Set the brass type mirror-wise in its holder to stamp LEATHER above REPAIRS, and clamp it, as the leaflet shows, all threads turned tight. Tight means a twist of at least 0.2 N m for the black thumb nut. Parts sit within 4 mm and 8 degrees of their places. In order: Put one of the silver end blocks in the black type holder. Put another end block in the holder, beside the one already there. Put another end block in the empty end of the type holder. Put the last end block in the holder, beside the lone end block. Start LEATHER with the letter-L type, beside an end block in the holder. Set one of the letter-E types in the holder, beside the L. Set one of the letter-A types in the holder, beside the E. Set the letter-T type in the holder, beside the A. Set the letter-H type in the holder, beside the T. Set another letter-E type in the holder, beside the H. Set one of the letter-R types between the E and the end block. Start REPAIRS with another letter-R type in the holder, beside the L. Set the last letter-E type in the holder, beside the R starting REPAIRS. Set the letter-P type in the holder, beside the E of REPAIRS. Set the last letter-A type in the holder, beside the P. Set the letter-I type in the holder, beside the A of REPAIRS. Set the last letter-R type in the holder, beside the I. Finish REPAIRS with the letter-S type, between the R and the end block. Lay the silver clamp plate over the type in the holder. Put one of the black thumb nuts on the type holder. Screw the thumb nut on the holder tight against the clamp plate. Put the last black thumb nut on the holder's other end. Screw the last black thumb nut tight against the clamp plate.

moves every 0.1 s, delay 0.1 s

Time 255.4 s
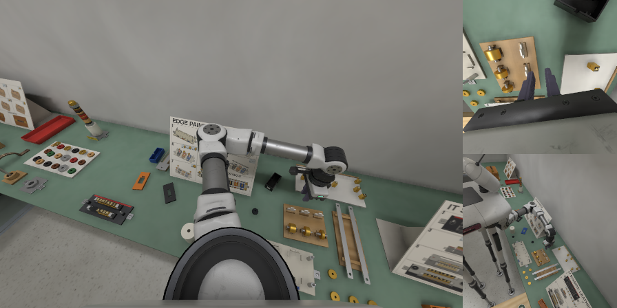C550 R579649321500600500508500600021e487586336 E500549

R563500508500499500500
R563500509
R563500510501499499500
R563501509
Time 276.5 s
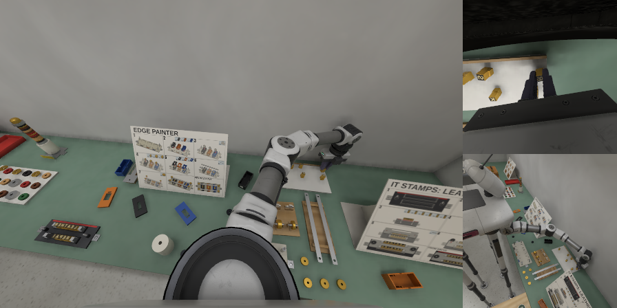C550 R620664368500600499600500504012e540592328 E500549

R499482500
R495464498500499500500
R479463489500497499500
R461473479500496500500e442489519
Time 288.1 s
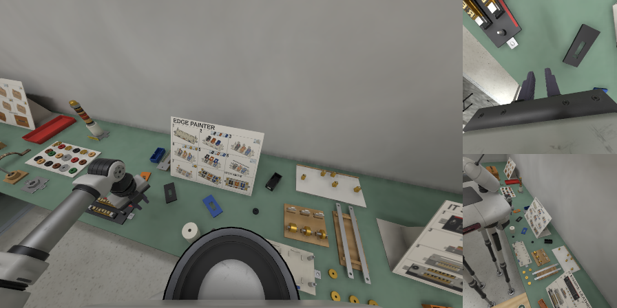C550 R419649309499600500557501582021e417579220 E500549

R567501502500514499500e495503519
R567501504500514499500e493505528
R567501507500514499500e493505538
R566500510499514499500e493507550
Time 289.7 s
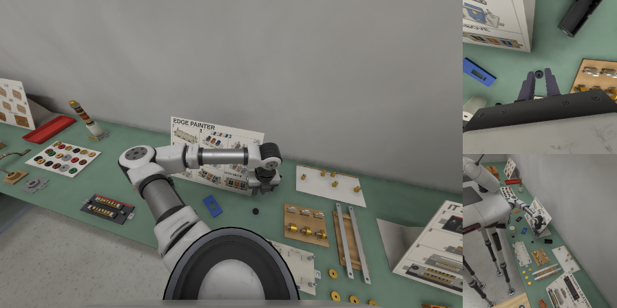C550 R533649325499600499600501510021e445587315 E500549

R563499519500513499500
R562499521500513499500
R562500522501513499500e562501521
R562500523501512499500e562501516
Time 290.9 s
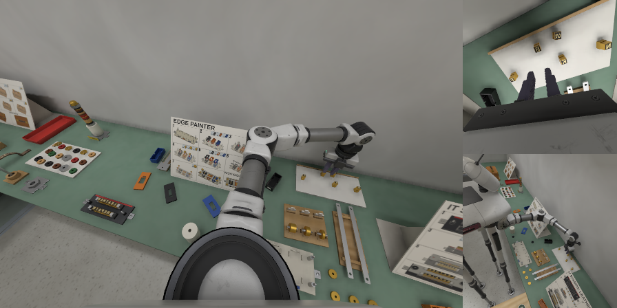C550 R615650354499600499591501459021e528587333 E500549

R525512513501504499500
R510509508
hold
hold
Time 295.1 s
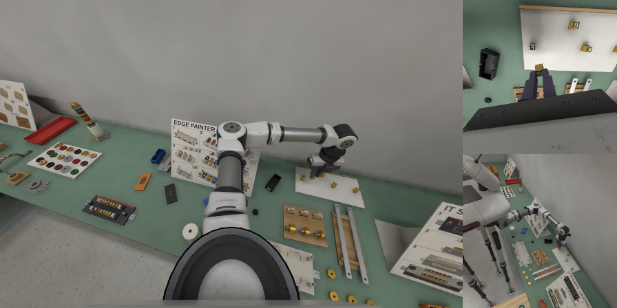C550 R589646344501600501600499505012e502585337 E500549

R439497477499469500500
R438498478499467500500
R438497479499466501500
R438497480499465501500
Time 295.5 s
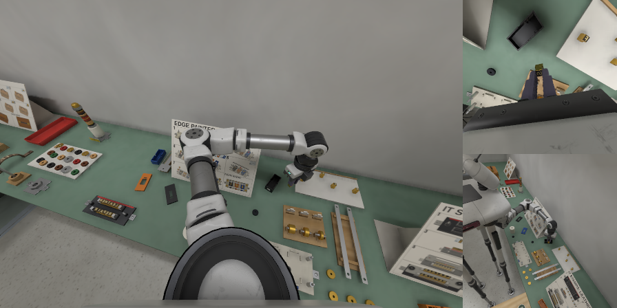C550 R562646333501600501586499550012e475587333 E500549

R438498482499464500500
R437498484499463500500e440504462
R437498486499463500500e439505454
R436498488499462500500e444502447
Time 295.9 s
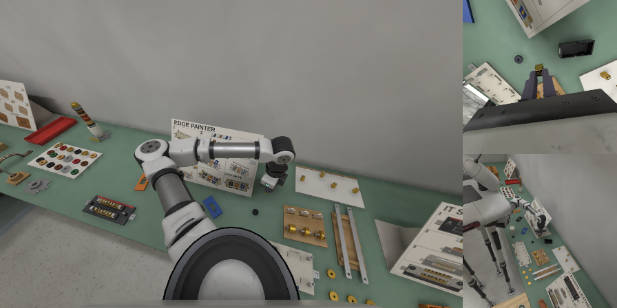C550 R535643325500600500548499588012e449587319 E500549

R436498493499461501500e446500441
R436500497499461501500
R436500500500461500500
R437500499500461500500
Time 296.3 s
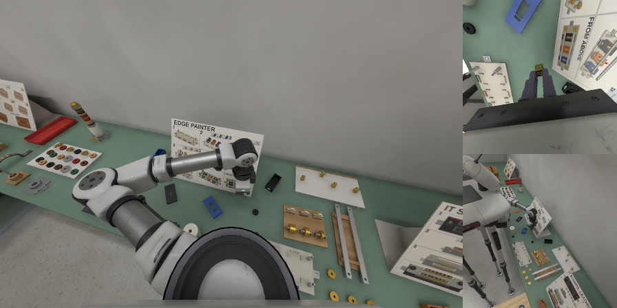C550 R507643322500600500492500600012e426587293 E500549

R438500494500461500500e475502429
R438500489500462501500e482502429
R439500485500462501500
R440500482499462500500
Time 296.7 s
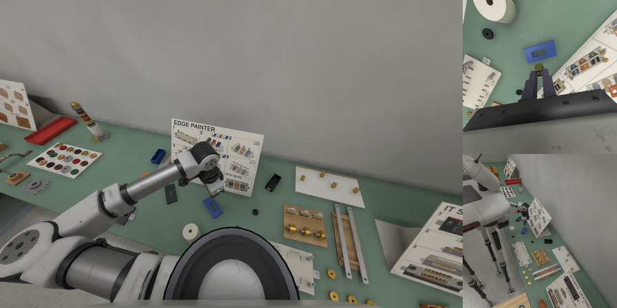C550 R480643318500600500438500578012e414588261 E500549

R439501483499462500500
R437502487500462500500e506502443
R436502492500462501500e507503454
R436503495500463501500e507501465
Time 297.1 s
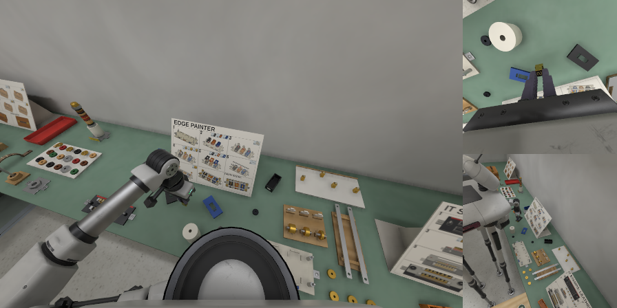C550 R453643311501600500405501531012e414588232 E500549

R436503497500464500500e507502475
R435503499500465500500
R435504501500466501500
R435504502500467501500
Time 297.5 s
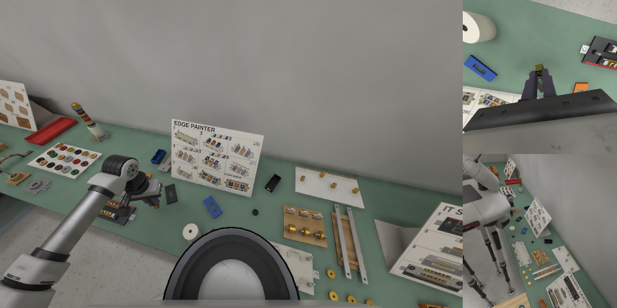C550 R425646309501600500403501476012e417590220 E500549

R435503503500468501500
R436504503500470501500
R436505504500471501500e496502514
R436505505500473501500e495504520
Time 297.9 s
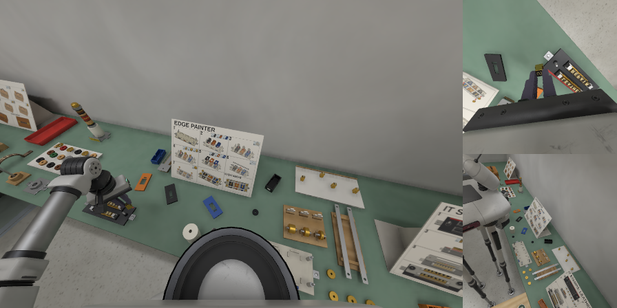C550 R397647309501600500425500434012e417589221 E500549

R436505505500475501500
R436505505500476501500
R438507505500478501500
R443510505500482501500
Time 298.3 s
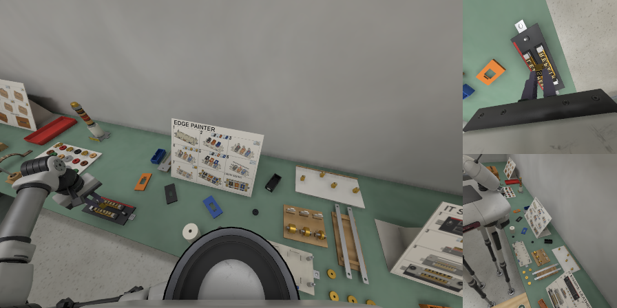C550 R368649310501600500456500410012e415590231 E500549

R460516504500487501500
R479519503500491501500
R492513503500495501500
hold
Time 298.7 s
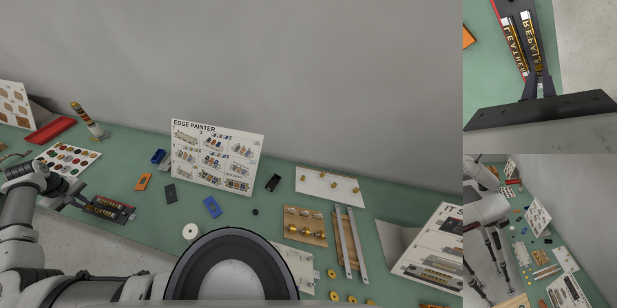C550 R353656311501600500474500403012e414591244 E500549

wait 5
R500499501
hold
R500500501
hold
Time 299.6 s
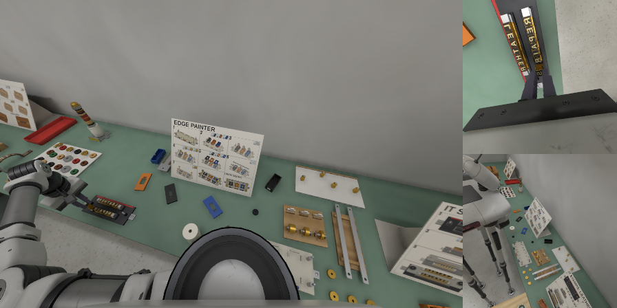C550 R353656311500600500474500403012e414591245 E500549

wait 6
R500500499
hold
hold
hold
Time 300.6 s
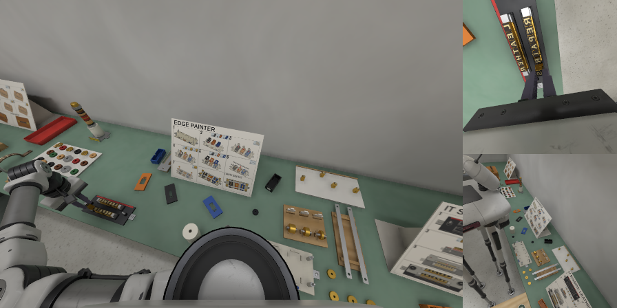C550 R353656311500600500474500403012e414592245 E500549

R501501500
R501503499
R500505499
R500506499
R500508500
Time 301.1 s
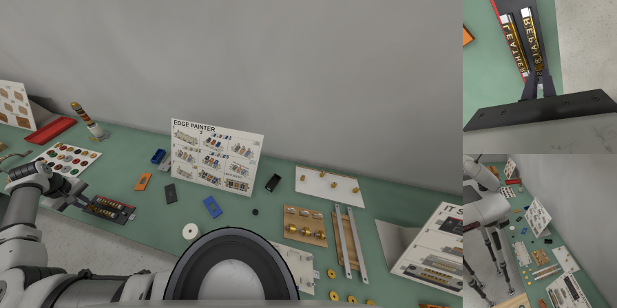C550 R353657311500600500474500403012e413592245 E500549

R501511500
hold
hold
R502509499
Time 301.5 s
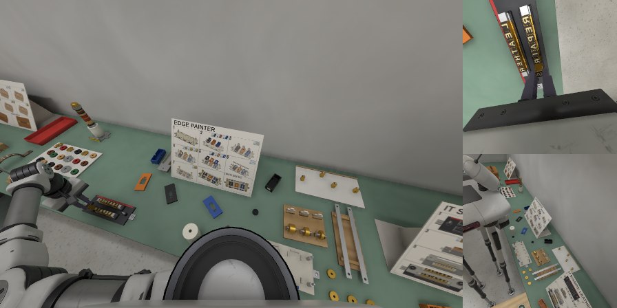C549 R353658311499600500474500403012e413592245 E500549

hold
hold
R502505500
R502501500
R502497500
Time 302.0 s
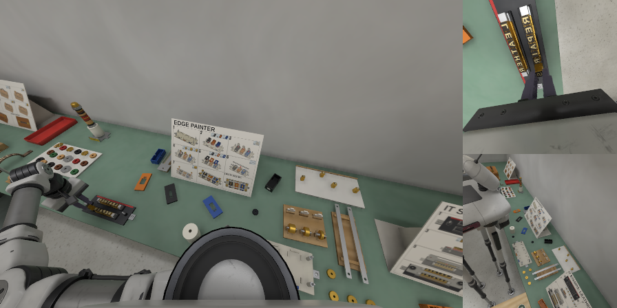C549 R353658311499600500474500403012e413592245 E500549

R501494499
hold
R500498500
hold
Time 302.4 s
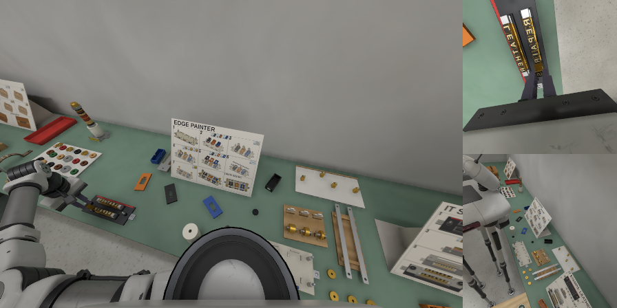C550 R353656311500600500474500403012e413591244 E500549

hold
R502488506
R504477514
R507479529
R511490542
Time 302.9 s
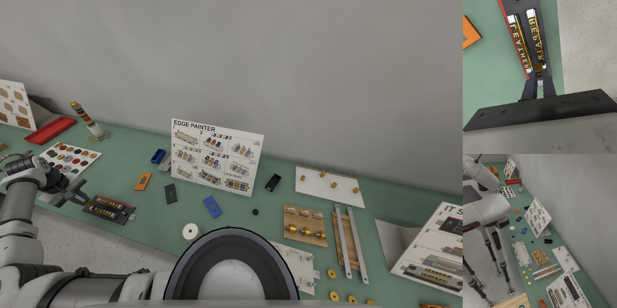C550 R354651314500600500474500403012e413589246 E500549

R511505544
R509518537
R506524522
R503523509
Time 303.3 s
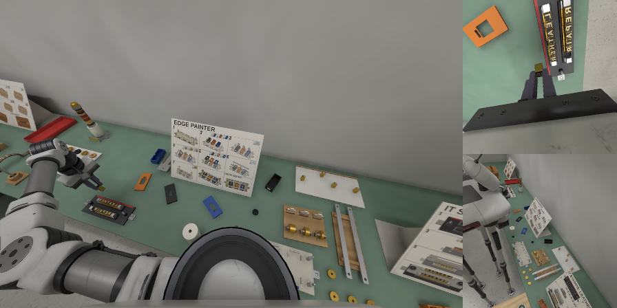C550 R358652331500600500474500403012e414589261 E500549

R500514502
R500505500
hold
hold
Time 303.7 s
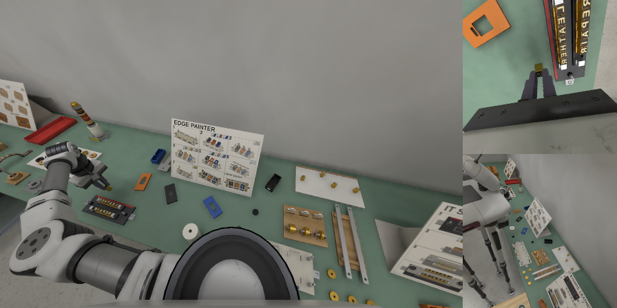C550 R359659334500600500474500403012e415592264 E500549

R500508500
R500516500
R500517500
R500514500
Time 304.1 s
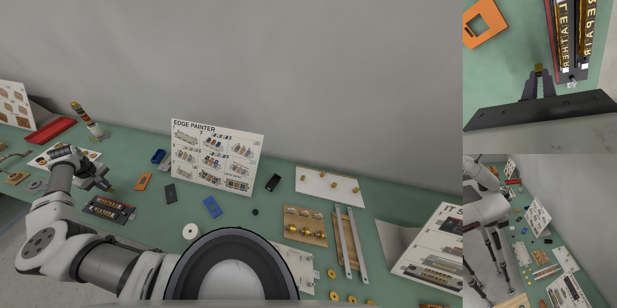C550 R359663334500600500474500403012e415594264 E500549

R500510500
R500507500
hold
hold
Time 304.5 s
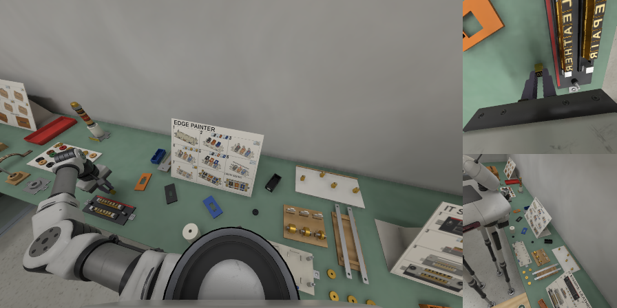C550 R359667334500600500474500403012e416596265 E500549

R500502500500500500510
R500502500500500500509
hold
hold
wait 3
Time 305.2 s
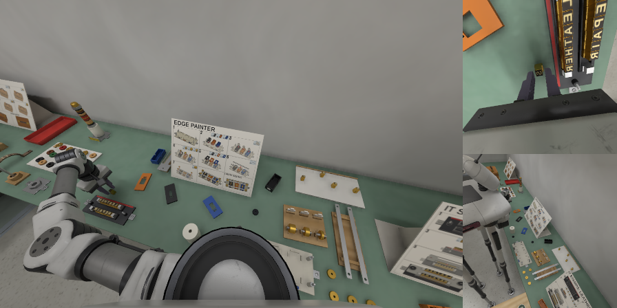C550 R359667334500600500474500403022e416596265 E500549

hold
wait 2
R505485500
R513470500500501500500
R530466501500504500500e494490475
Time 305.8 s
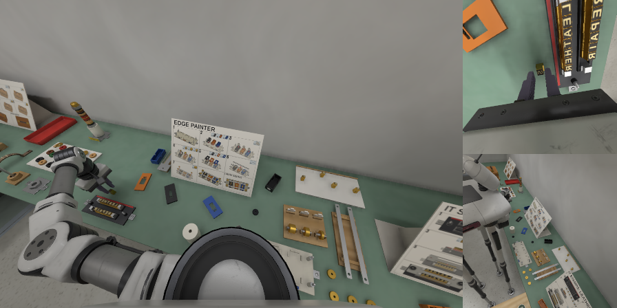C550 R361663334500600500474500403021e416595264 E500549

R547472502500506500500
R556481503500506500500
R560489503500507499500
R562495503500508499500
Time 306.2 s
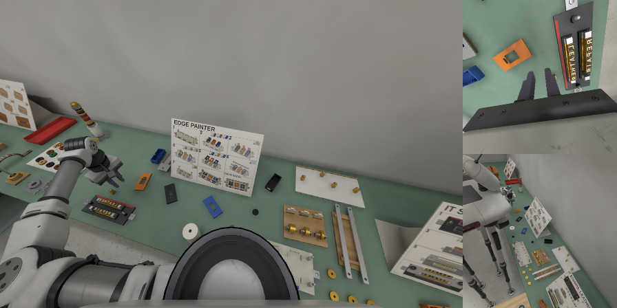C550 R381652335499600500466500406021e414591252 E500549

R563497503500508499500
R563498503500508499500
R562497502500508499500
R560495502499507499500e501505505
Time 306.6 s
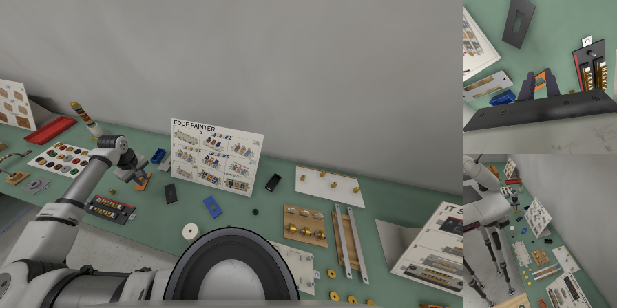C550 R408650337499600501455500411021e413591247 E500549

R557494503499505499500e501505509
R546495503500504499500e500500508
R533496502e500499507
R518497501500501499500
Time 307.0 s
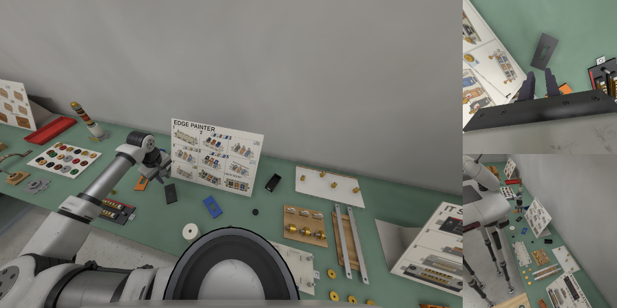C550 R430648338499600500448500414021e414592249 E500549

hold
R501500500
hold
hold
B500503506
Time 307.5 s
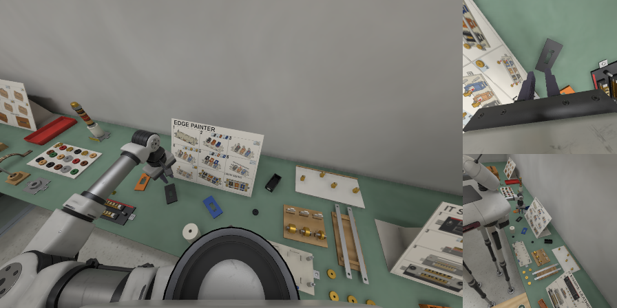C550 R433648338500600500448500415021e414592250 E500549

B501509518
B502515532
B502521543
B502526553
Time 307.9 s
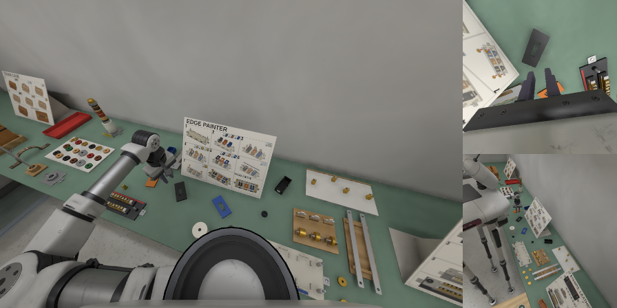C550 R433648338500600500448500415021e416592251 E500549

B501529561
B501532567
B502534571
B502535572
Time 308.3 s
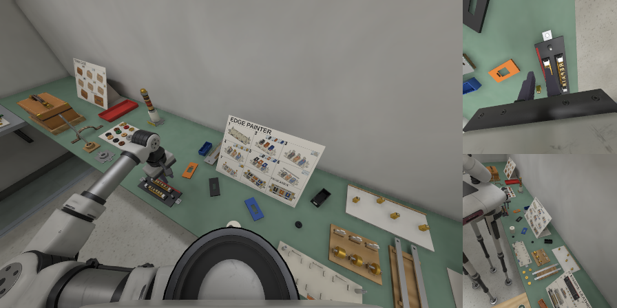C550 R433648338500600500448500415021e417592252 E500549

B502534571
B502533568
B501530563
B501526554
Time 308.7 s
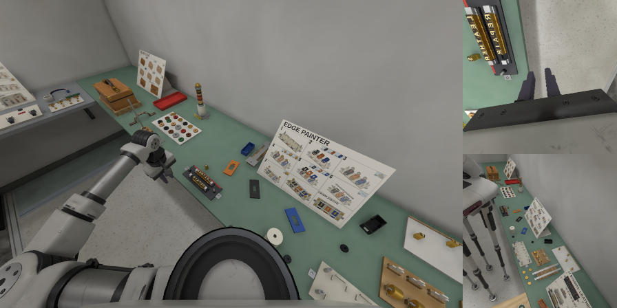C550 R433648338500600500448500415021e417592252 E500549

B501521544
B502516533
B501510521
B500504509
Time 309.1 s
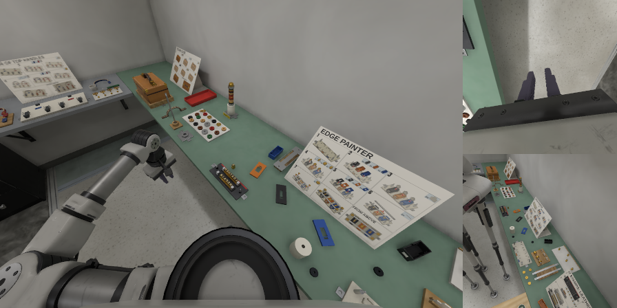C550 R433648338500600500448500415021e415593251 E500549

hold
hold
hold
hold
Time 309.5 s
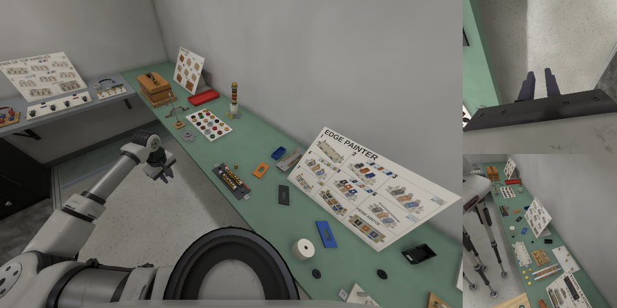C550 R433648338500600500448500415021e413593250 E500549

hold
hold
R518501507500501500500
R537502514500503500500
R552503520500505500500
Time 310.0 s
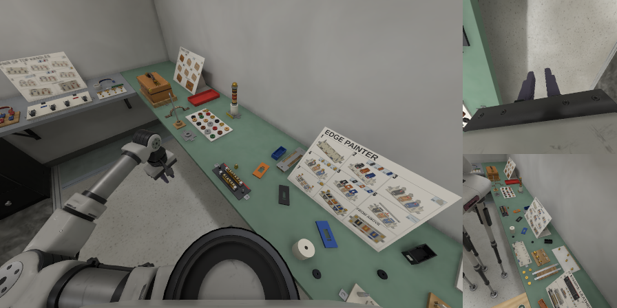C550 R436648339500600500448500415021e414593252 E500549

R559503523500506500500
R562503524500507500500
R563503524500508500500e516506551
R563503523500508500500
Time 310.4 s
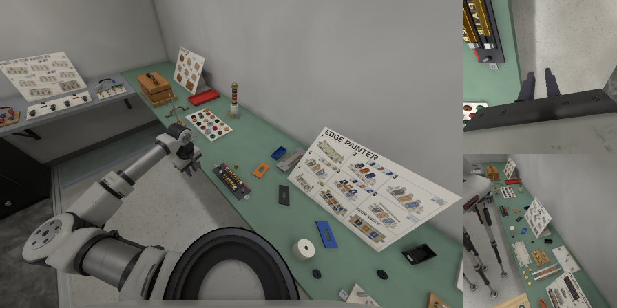C550 R460649349500600500440500420021e417593270 E500549

R562503523500508500500
R562503524500509500500
R562503524501508499500
R561505523501507499500
